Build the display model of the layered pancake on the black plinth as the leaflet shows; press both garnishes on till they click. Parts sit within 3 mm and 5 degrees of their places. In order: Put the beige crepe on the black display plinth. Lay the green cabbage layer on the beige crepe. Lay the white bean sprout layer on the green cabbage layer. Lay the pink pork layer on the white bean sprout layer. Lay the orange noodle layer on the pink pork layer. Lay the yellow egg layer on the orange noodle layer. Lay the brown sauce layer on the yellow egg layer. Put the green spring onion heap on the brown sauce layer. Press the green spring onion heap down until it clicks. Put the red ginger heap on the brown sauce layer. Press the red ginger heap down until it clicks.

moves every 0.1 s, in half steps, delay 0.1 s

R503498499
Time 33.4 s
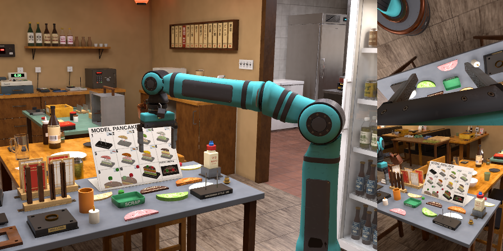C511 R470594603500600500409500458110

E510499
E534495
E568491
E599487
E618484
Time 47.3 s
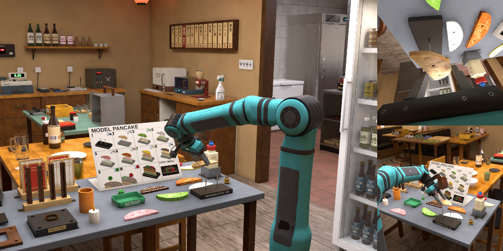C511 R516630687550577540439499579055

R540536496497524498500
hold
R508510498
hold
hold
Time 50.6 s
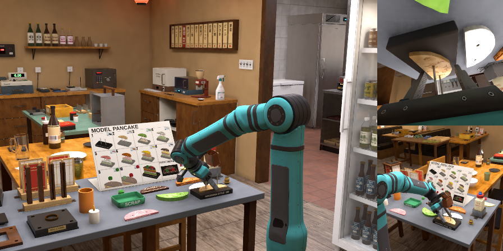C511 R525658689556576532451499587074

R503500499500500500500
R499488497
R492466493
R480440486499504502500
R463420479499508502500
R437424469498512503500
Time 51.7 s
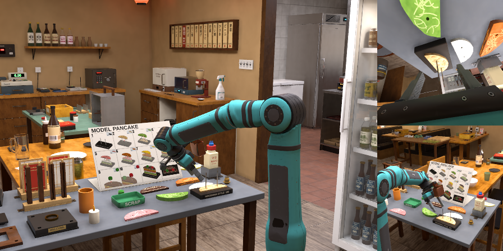C511 R505644681557578526459499591076

R370518444496518505500
R389528454496516505500
R419538465497512503500
R449546477499508502500
R474540488499506502500
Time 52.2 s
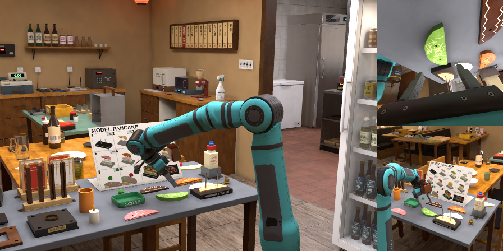C511 R480648671558579518470500595076

hold
hold
R501502498
hold
hold
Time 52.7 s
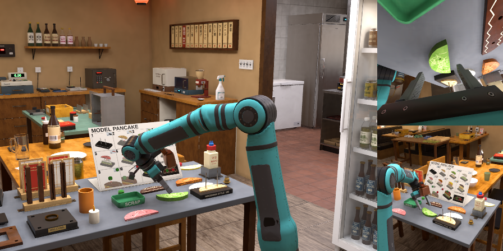C511 R477654669558580517473500596076

hold
R514512502
R527526506
R537540508
R539542509
R533538507
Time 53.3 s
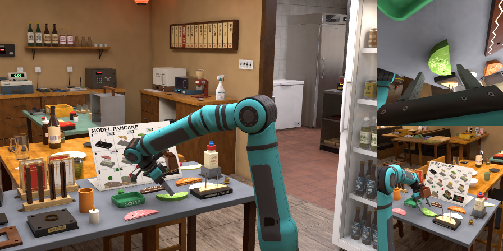C511 R480657670558580517473500596076

R526530505
R516518502
hold
hold
hold
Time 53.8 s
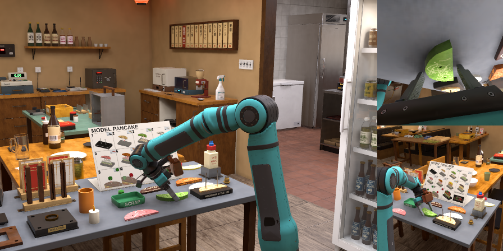C511 R484663671558580517473500596076

hold
R502498499499500502460
R502498499499500502460
R502496499499500502460
R502496499500500500490
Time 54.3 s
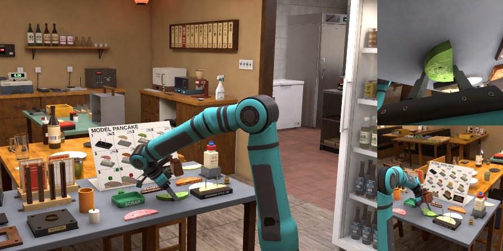C511 R484663671558580516473500596055

R502484501500496500490
R502460501500490500490
R501440504500474500500
R502432507500456500500
R501432509500440500500
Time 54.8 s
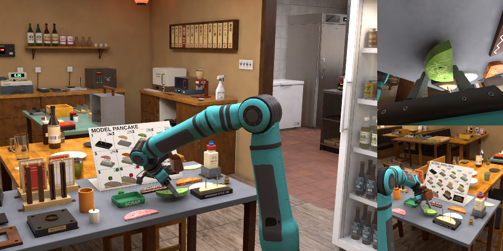C511 R484658671556580521465500594055

R503436510502432501500
R502438510502428501500
R501440510502426501500
R503442510502426501500
R506442511501426501500
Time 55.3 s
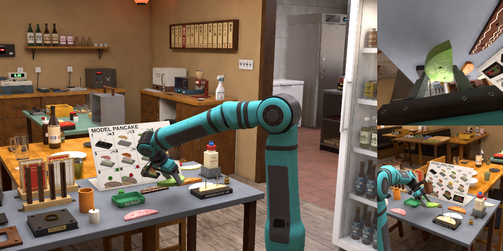C511 R484646674541580544427500568055

R510444512501426502500
R513446513501426502500
R519450515503426501500
R526456515503426501500
R532464516502426501500
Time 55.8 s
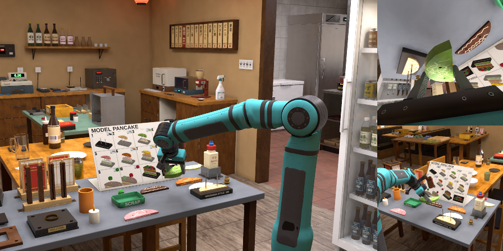C511 R486636676514580558403500524055

R536472518500426502500
R538478517500426502500
R540484517500426502500
R541486515502428502500
R542490515502432500500
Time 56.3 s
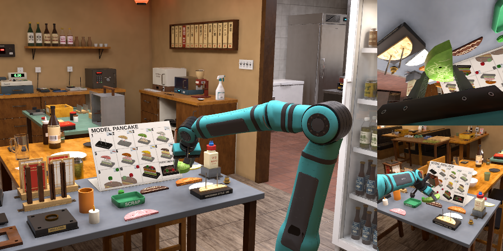C511 R493632680484581557404499473055

R539488515504434501500
R538490512502436501500
R537490511502436501500
R538490511502436501500
R540490511502434501500
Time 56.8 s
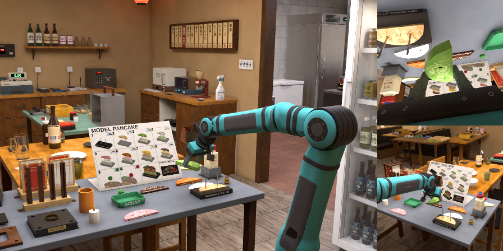C511 R500631683460580544425499434055

R543490510501430501500
R543490510501428502500
R544488510501426502500
R546488508501426502500
R548490509501424502500
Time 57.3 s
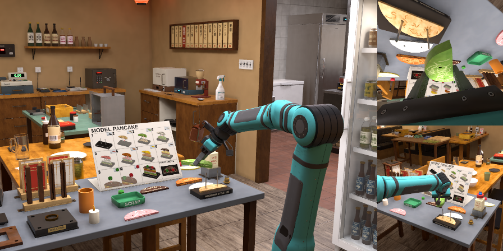C511 R509629685444580522463499407055

R551492508501424502500
R551494509500424500500
R553498508500426500500
R554506507500426500500
R554516506500426500500
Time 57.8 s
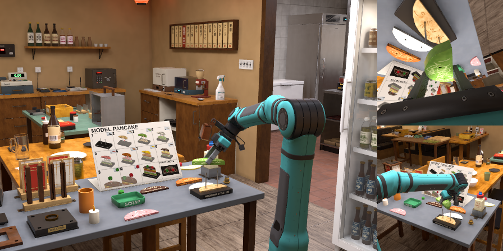C511 R519628687439579492513500401055

R544530504500434500500
R531540501501450498500
R518536498499468497500
R508524497
hold
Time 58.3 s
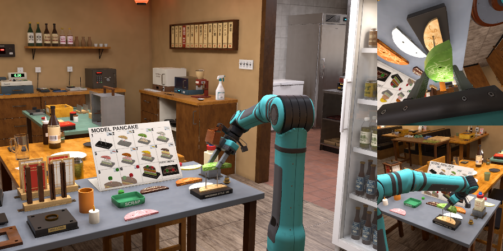C511 R526634688446579471548500412055

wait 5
R499498497
hold
hold
hold
R489498499502498501500
R480500498503498502500
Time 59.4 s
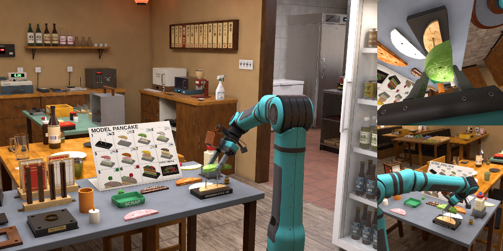C511 R526636688447579470549499413055

R476502498
R480504498
R488504497
R492506498
R497506498
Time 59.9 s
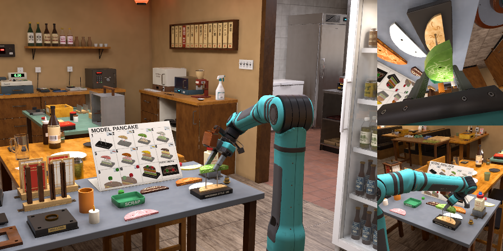C511 R522636688447579471550501413055

R499510497
R501518498
R501530498
R501548498
R499562497
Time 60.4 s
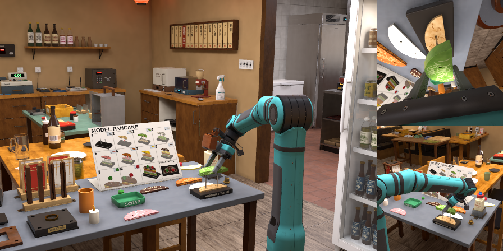C511 R522640688447579471550501413055

R499568497
R499566497
R499556497
R499544497
R499526497
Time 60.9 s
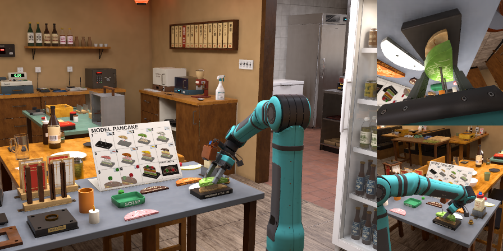C511 R522652688447580471550501413055

hold
hold
R499500497
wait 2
R499500497500500500514
hold
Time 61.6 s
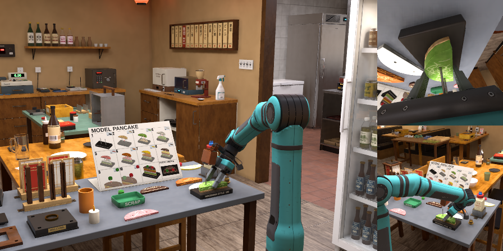C511 R522656688447580471550501413055

hold
hold
R503486502
R509468508
R520458525
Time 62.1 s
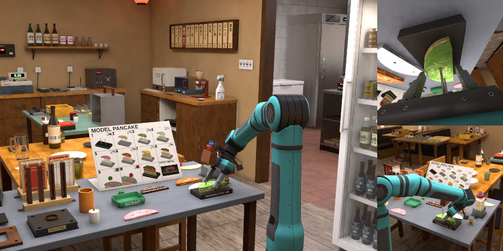C511 R522656688447580470550501413069

R533462551502498501500
R541478577500492500500
R543496597501486498500
R523504595500482496500
R491506584502480497500
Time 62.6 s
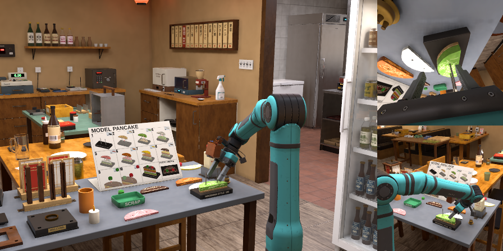C511 R528650698448580469553501415069

R457504562502480497500
R430500541502482497500
R426504522502484497500
R436508511502488497500
R456512503501492498500
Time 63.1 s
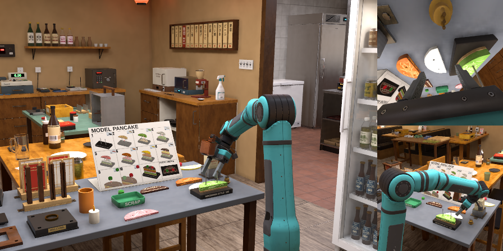C511 R520652711455581463563500423069

R476508501
hold
hold
hold
R491514489500500500496
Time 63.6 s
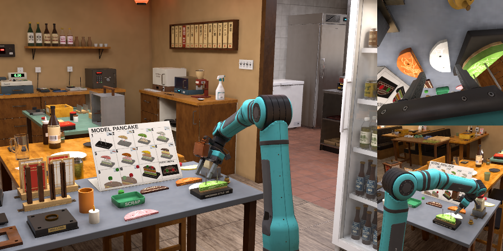C511 R515653712457582462566500425069

R483530483
R476542476
R473544476
R477540477
R483530483
